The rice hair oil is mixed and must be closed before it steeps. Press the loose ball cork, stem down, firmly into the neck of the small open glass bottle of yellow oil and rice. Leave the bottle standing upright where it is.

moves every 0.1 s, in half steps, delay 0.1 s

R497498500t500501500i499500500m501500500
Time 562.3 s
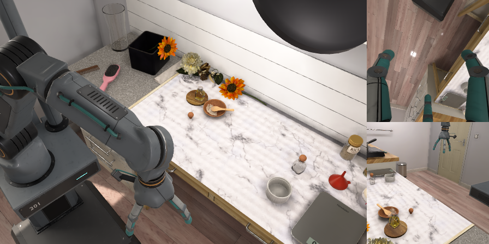C547 R483682345500600500574500567142t500418647i571541647m429541647e416598381

R499498501t500512500i490494500m510494500
R499500507
R501502516t500510499i491495499m509495499
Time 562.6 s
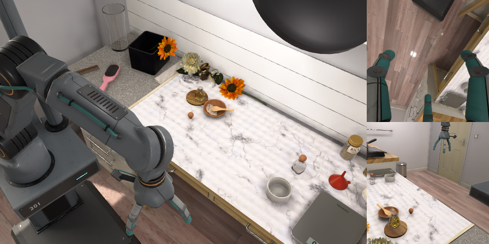C547 R483682345500600500574500567142t500419647i570540647m430540647e416598381

R503504525501500499500t500507499i491495499m509495499
R504508538t500506500i490495500m510495500
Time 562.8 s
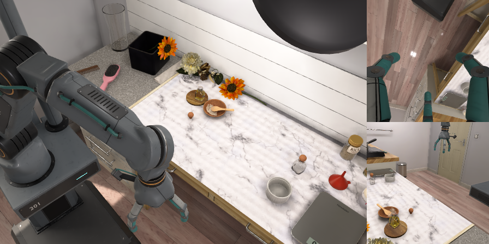C547 R483682346500600500574500567126t500429647i561535647m439535647e416598382

R506510548t500505500i490494500m510494500
R507514561500500497500t500506500i489494500m511494500
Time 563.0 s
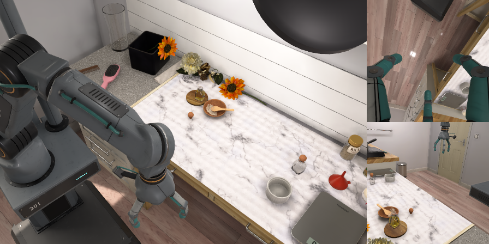C547 R484682349500600500575500567111t500435646i554531646m446531646e416598383

R510516572503500497500t500507500i490494500m510494500
R510520583t500508500i490494500m510494500
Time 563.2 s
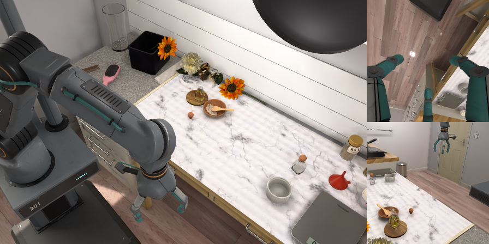C547 R484684353500600500575499567100t500438646i548528647m452528647e416597384

R511522591503500497500t500509500i490494500m510494500
R513524598503500497500t500509500i490494500m510494500
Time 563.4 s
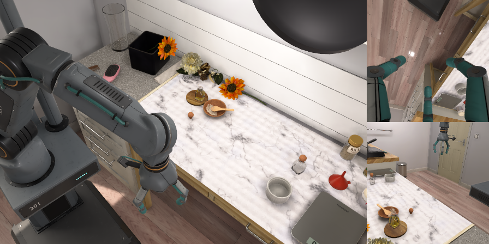C547 R485685359501600501574498567087t500443647i542524647m458524647e416597387

R514524605501500496500t500509500i490494500m510494500
R514526607504500496500t500511500i490494500m510494500
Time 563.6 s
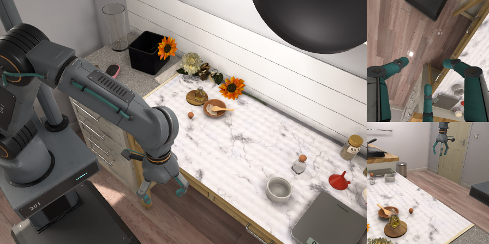C547 R486687366502600501575498567074t500449646i536521647m464521647e416596390

R514528613t500512500i496497500m504497500
R514528613504500496500t500512500i496498500m504498500
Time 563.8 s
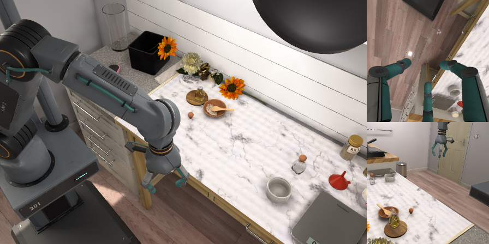C547 R488689374503600502574497567061t500455647i530517647m470517647e416596393

R516530615t500502500
R516530615503500494500t500508498i485492495m515492495
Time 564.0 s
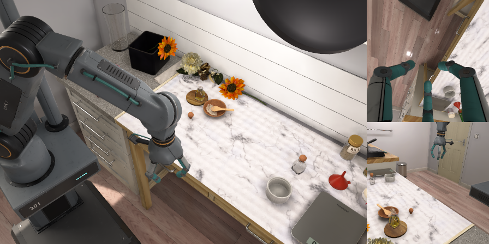C547 R489691383504600503574496567052t500463647i528516647m472516647e417596396

R516530615t500505500i499500500m501500500
R516530615504500496500t500510497i490494496m510494496
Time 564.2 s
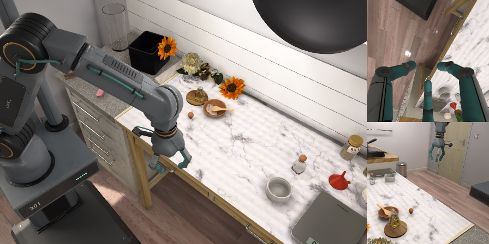C547 R491694391505600503574495567044t500465646i524514646m476514646e418596399

R516530615504500496500t500501501i506503502m494503502
R514532613504500496500i506503502m494503502
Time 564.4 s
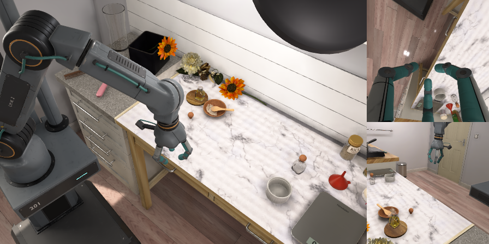C547 R492696400506600504574493566036t500471645i521512645m479512645e419596403

R516532615504500496500
R514532613504500496500
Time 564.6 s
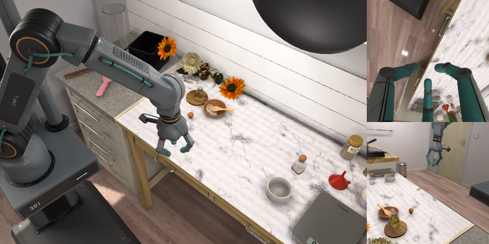C547 R493699409507600504574492566040t500470646i523513646m477513646e421597406

R516532615
R514532613504500496500
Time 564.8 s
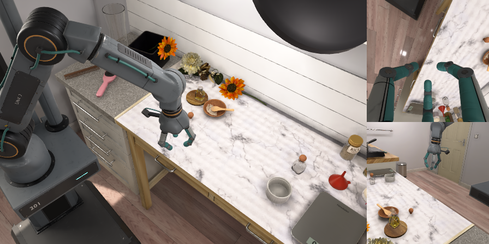C547 R495701418508600505574491566045t500469647i526515647m474515647e422599410

R514534613504500496500
R516534612
